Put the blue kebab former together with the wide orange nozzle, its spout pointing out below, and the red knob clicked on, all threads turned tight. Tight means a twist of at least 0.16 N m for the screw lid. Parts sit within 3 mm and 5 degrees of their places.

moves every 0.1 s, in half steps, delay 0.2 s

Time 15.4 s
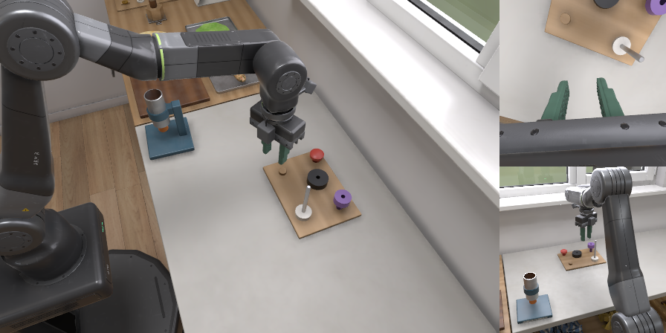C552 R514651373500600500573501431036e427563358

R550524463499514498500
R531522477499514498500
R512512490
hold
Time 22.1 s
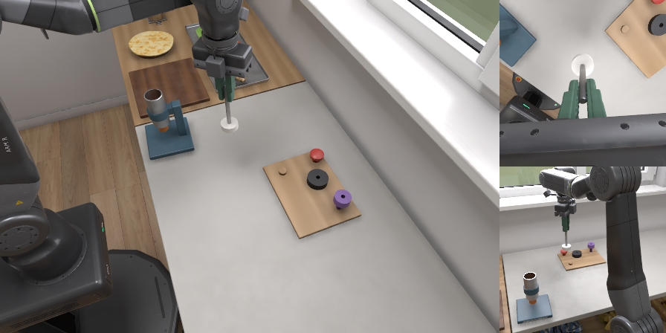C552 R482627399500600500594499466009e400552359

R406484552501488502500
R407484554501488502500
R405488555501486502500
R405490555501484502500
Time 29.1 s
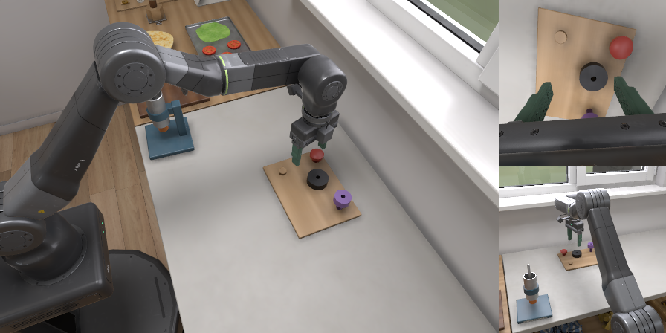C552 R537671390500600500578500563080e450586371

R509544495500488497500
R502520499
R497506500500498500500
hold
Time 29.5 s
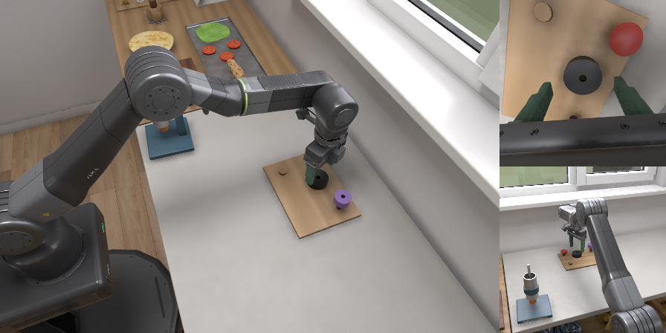C552 R543685387500600500569500572080e457595371

hold
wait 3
R497496500
hold
R497498500
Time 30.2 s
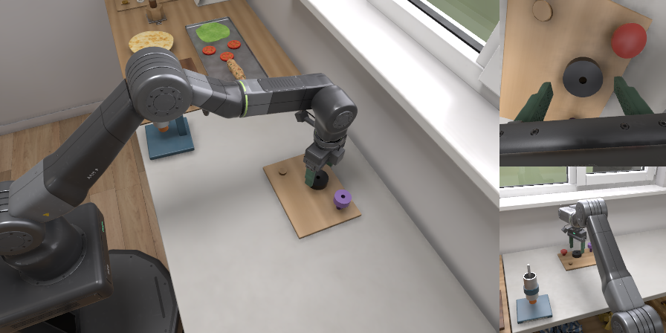C552 R543686387500600500569500573080e457595371

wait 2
R498518501
R498536501
R499538498
R499526498
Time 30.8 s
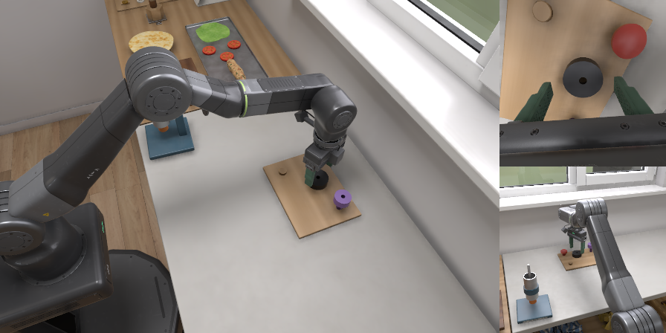C552 R543687387500600500569500573080e457596371

R499514498
hold
hold
R497498500500500500465
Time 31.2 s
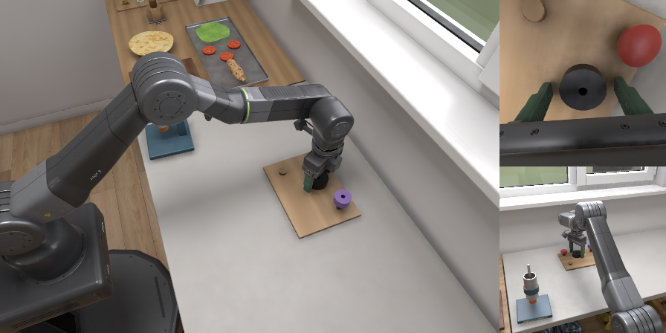C552 R543693387500600500569500573080e459598372

hold
hold
hold
hold
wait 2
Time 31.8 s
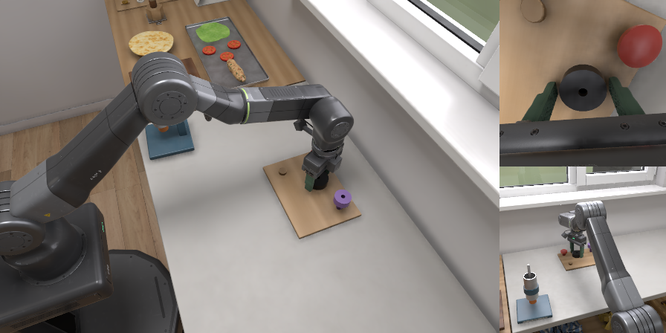C552 R543694387500600500569500573057e459598372

hold
R497476500502494499500
R497450500502486499500
R490422503500476500500
R481408505498468501500
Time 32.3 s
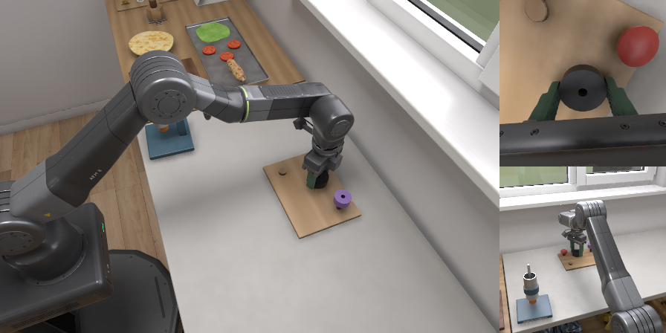C552 R543690388500600500566500575057e458597372

R469402510500464500500
R457406515500462500500
R443412522500462500500
R432418525500464500500
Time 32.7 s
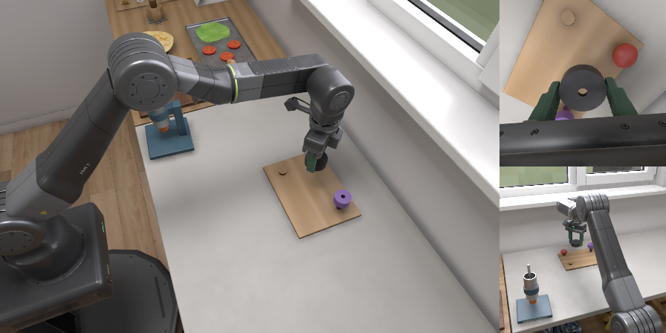C552 R538671389500600500546500589057e452588371

R424426527500464500500
R416434531498466501500
R410444533498468501500
R407450533500470500500
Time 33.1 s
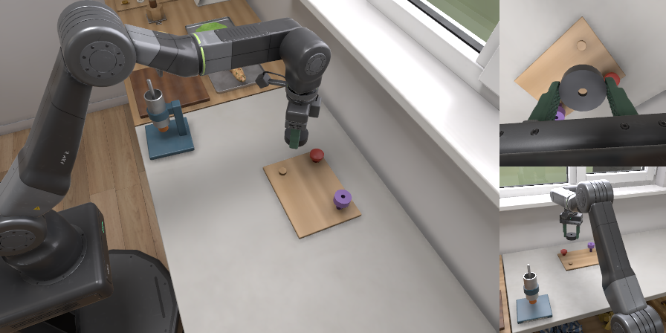C552 R523654395501600500520500598057e438574370

R403456534501472502500
R402462535501472502500
R400468536500474500500
R400472536498476501500
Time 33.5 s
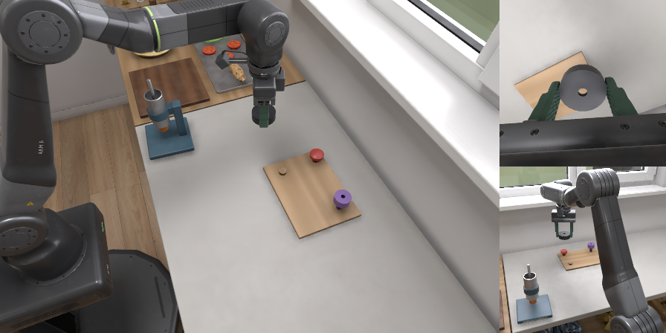C552 R503644403500600500498500600057e422563369

R400476536500480503500
R400478536501482502500
R397478536500482500500
R397478536500482500500
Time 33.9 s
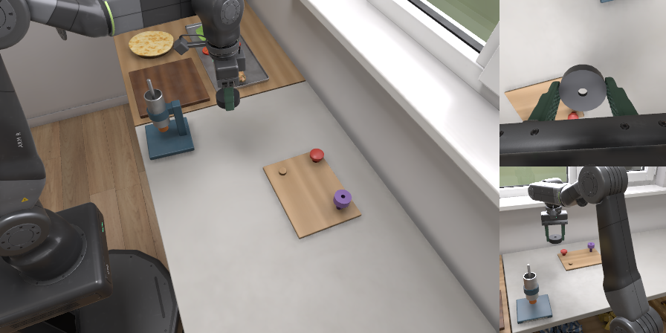C552 R481639411500600500480500598057e406555366

R399480535501480502500
R399482535501478502500
R397484536501476502500
R399486537501472502500
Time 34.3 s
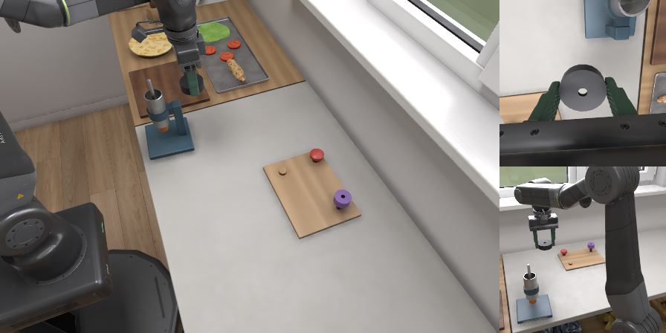C552 R459634419501600500466500594057e393550362

R406490534500468500500
R418496529498464501500
R441506520500464503500
R468512511501468502500
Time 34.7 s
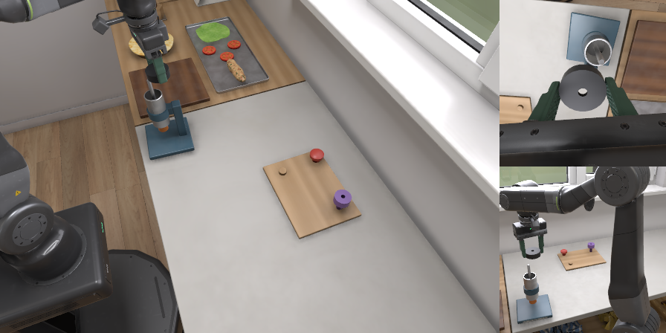C552 R438632427501600500446501584057e383548357

R485510504501480502500
hold
hold
hold
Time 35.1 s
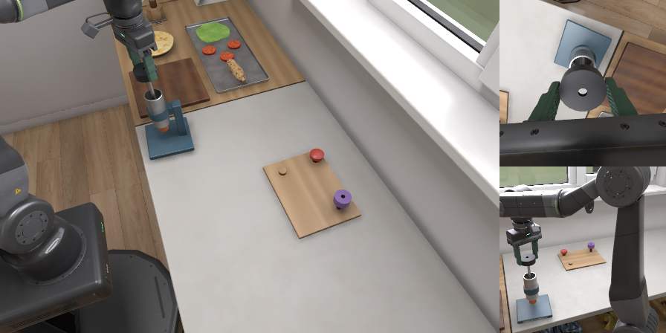C552 R431634430500600500431500572057e381548357

hold
hold
R503500497
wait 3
R499486498
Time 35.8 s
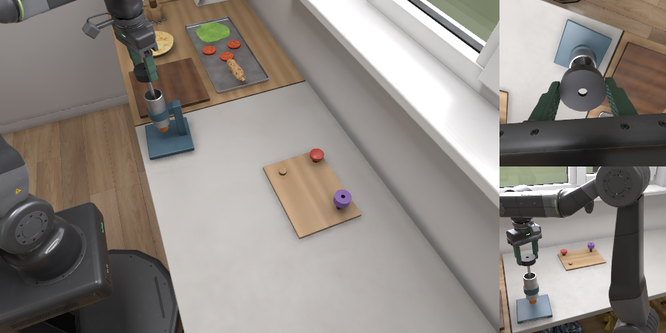C552 R432634429500600500431500572057e381548357

R496476495500498500500
R488484489
R482500484500498500500
R483512486
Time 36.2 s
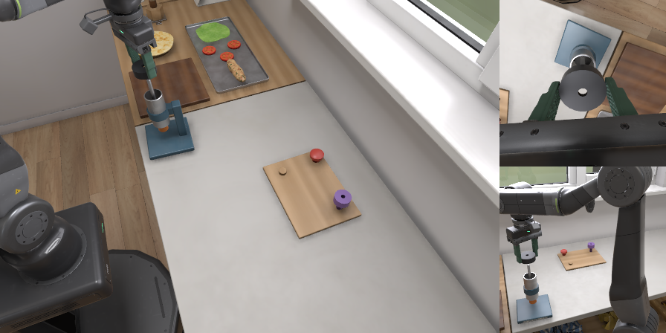C552 R431631429500600500430500572057e381548356

R490516491500498500500
R496512495
hold
hold
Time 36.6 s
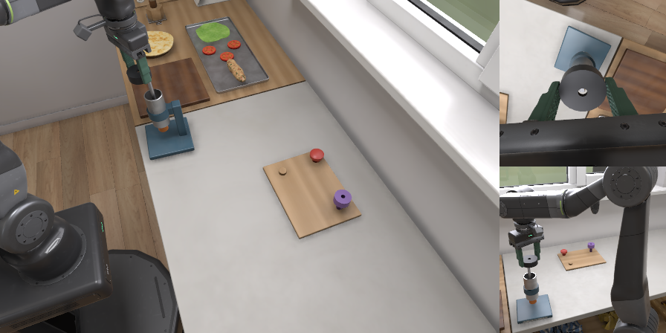C552 R428634427500600500429500571057e379547354

hold
R500486497
R502476499502502499500
R509486505
R517502512500502500500
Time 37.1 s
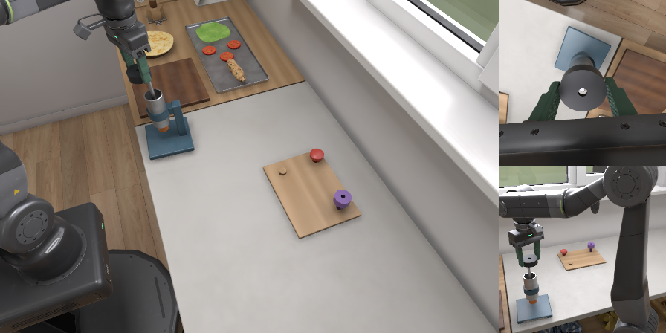C552 R428632427500600500429500571057e379547353

R517514512
R511516507500502500500
R504510502
hold
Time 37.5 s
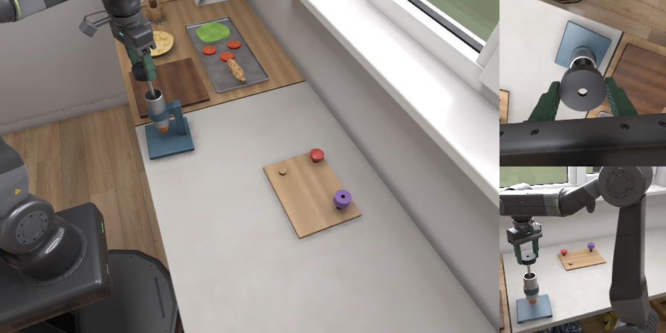C552 R431633429500600500430500572057e380548356

hold
R499516498
R500534500
R500534500
R500528497
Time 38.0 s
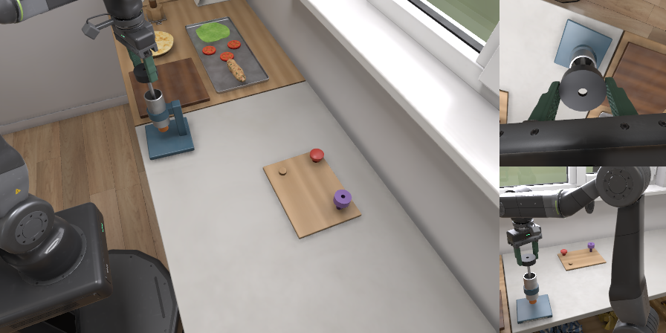C552 R432635429500600500431500572057e381548357

R500532497
R499538498
R499538498
R499534498
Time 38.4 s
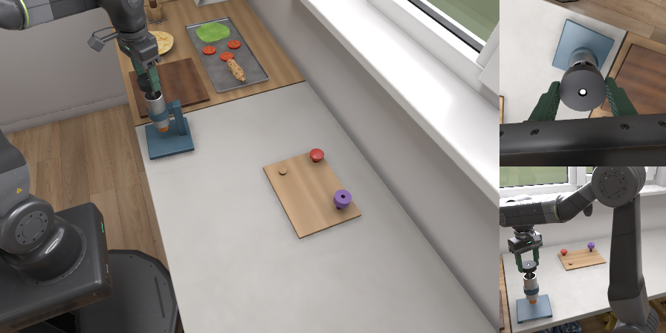C552 R432643429500600500431500572057e382549360

R500528497
R500522497
R500512497
hold
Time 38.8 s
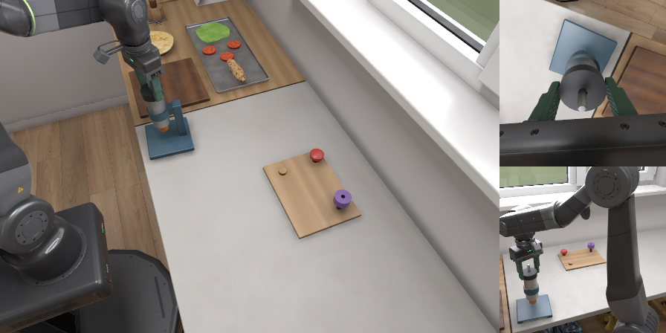C552 R432651429500600500431500572057e384549363

hold
R499504498500544500500
R499504498500588500500
R499504498500606500500
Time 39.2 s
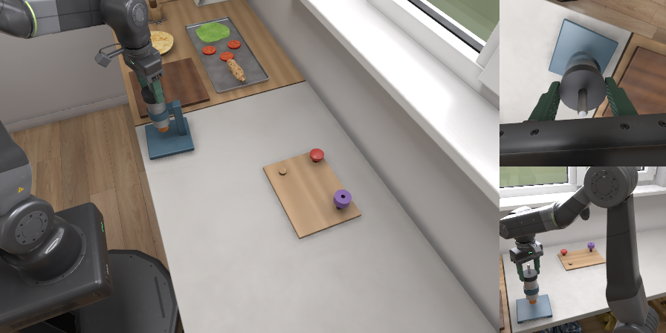C552 R432652429500600500434500575057e384549363

R500504497500608500500
R500504497500608500500
R500504497500606500500
R500504497500606500500
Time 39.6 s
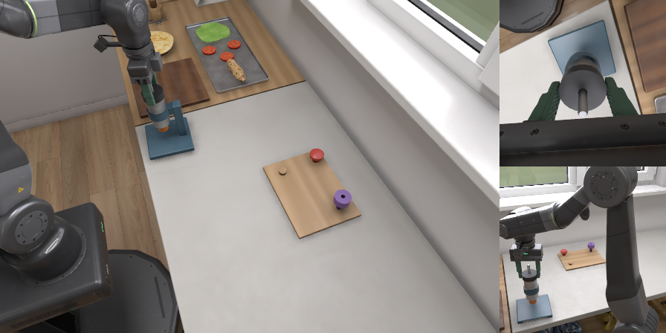C552 R432652430500600500506500600057e384549363

R500504497500608500500
R500504497502608499500
R500504497502608499500
R499504496500608500500
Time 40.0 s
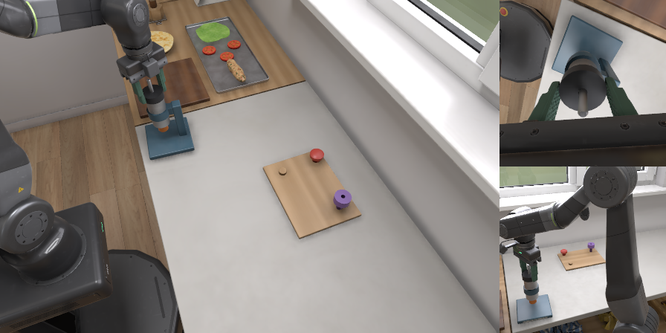C552 R432652430500600500575500566057e384550363

R499504496500608500500
R499504496500606500500
R499504496500606500500
R499504496500608500500
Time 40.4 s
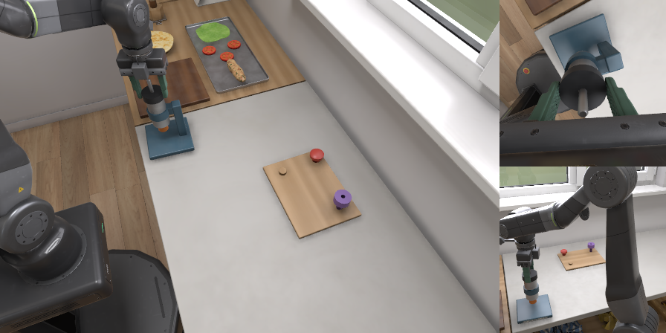C552 R432652430500600500600500491057e384550363

R499504496500608500500
R497504497500608500500
R497504497500608500500
R497504497500606500500
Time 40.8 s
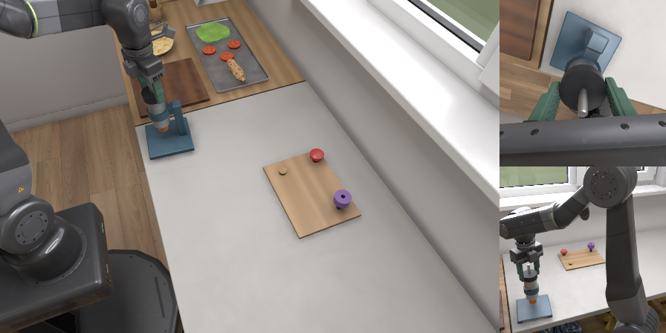C552 R432652430500600500563500423057e384550363

R497504497500606500500
R497504497500608500500
R497504497500608500500
R497504497500608500500
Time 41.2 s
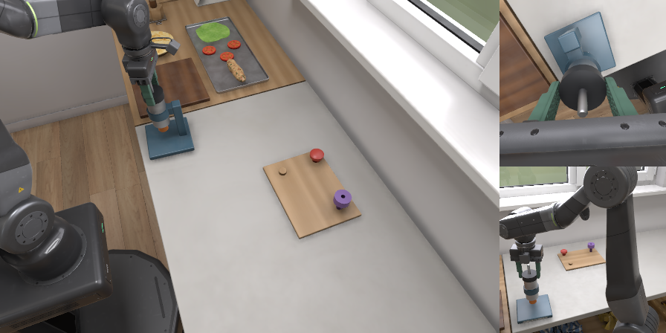C552 R432652430500600500489500401057e384550363

R497504497500608500500
R497504497500606500500
R499504498500604500500
R499504498500590500500
